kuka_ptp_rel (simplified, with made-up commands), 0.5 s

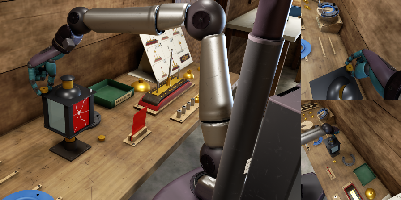R joints 4 23 34 80 10 50 -39, 546 265 231, 0 0 -100, 52 85 0, 3, tips -1 33 124, 31 59 126, 7 44 70, -9 39 64, -21 40 56. Torso joints 575. Camera -295 596 665, 65 -60 -46, -64 -76 8

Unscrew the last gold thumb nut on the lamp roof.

GRIP(13.7)
SET_thumb({thumb_x 18.9, thumb_y -5.7, thumb_z 0.7})
SET_index({index_x -17.0, index_y 4.6, index_z -0.4})
